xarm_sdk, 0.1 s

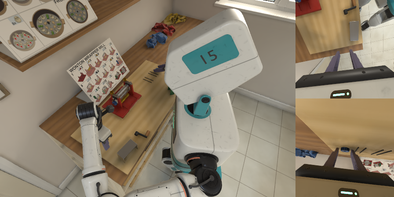R 263 -657 889, 71 -42 -57, 51 86 0, 50. L 459 98 1049, 1 0 -100, -88 48 -1, 41. Base. Camera 214 401 1773, 8 -64 -77, -99 -12 0
right.set_servo_cartesian([262.8, -656.8, 888.9, -179.7, 55.2, 149.7])
right.set_gripper_position(331)
left.set_servo_cartesian([459.2, 98.4, 1049.0, -179.7, 0.1, -118.5])
left.set_gripper_position(270)
base.move(0.0, 0.0, 0.0)

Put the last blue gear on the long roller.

right.set_servo_cartesian([262.8, -656.8, 889.1, -179.8, 55.2, 149.6])
right.set_gripper_position(152)
